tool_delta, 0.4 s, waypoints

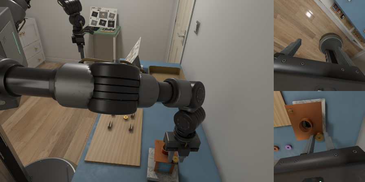R 181 542 369, 0 100 0, 100 0 3, 31. L -341 435 1052, 0 100 0, 40 0 -92, 110. Base. Camera 667, 4 56 83, 100 -7 0

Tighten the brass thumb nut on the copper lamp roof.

R500500501500500555487 L500500500 B500500500
